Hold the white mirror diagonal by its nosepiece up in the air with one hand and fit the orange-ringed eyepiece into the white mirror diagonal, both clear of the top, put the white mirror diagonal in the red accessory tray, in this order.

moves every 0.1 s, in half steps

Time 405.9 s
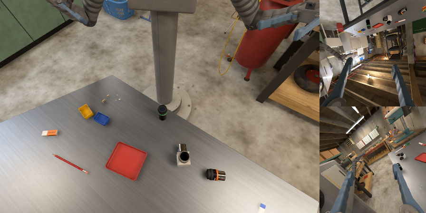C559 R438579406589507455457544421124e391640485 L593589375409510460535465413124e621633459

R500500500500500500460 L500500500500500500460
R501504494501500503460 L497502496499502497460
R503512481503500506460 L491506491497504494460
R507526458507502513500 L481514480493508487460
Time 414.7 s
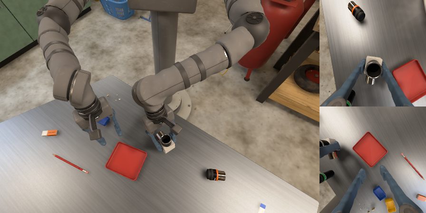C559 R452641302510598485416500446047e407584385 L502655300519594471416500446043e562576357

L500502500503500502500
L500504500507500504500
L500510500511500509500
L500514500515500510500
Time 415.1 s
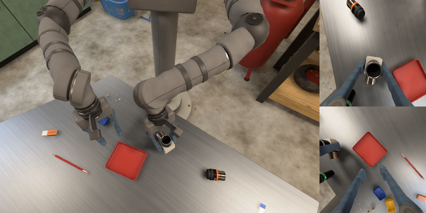C559 R452641302510598485416500446047e407584385 L502656300516596475416500446043e562577358

L500518500517500511500
L500518500513500509500
L500514500508500507500
L499512502503500502519
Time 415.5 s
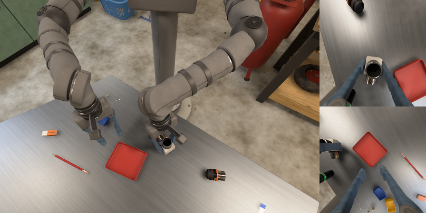C559 R452641302510598485416500446047e407584385 L502659300511598482416500446043e562580358

L500508500502500501500
hold
L500502500
hold
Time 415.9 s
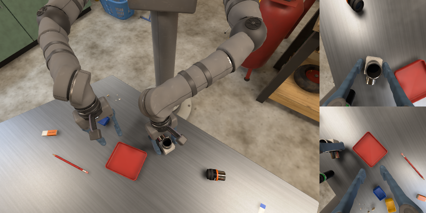C559 R452641302510598485416500446047e407584385 L502660300511598483416500446062e562580358

hold
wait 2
L499490502
L498478503
L496454507
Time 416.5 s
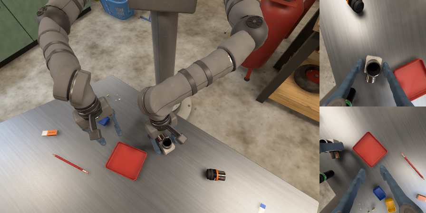C559 R452641302510598485416500446047e407584385 L502657300511598483416500447062e563579358

L495434509
L498412508500496500500
L506400501500492500489
L525396489497484501500
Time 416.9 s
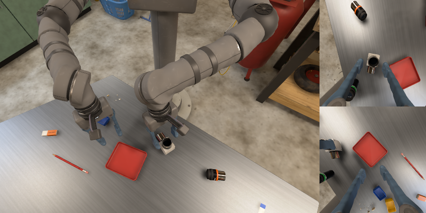C559 R452641302510598485416500446047e407584385 L502643301511598482417499444062e564571357

L547398473496476500500e527446501
L566404459495466502500
L579410448495460502500
L587416443493456501500
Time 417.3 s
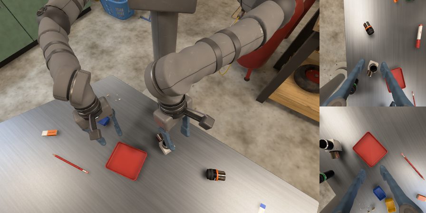C559 R452641302510598485416500446047e407584385 L513626294514597481430496429051e570562357

L589426442493456501500
R506500501 L588454441490456501500
R514500503 L588488441492456502500
R536502509 L585528442490458501500
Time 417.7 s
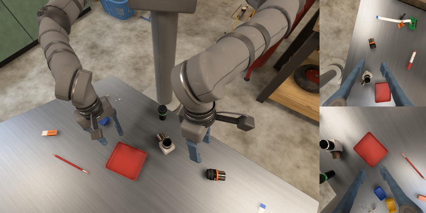C559 R454641303510598485416500446047e407584385 L528620284517597481451492413051e573557358

R559502512 L584560444493460501500
R588504519 L583582445491460500500
R610504524 L583592445491460500500
R622504527e559492480 L576590449491462500500
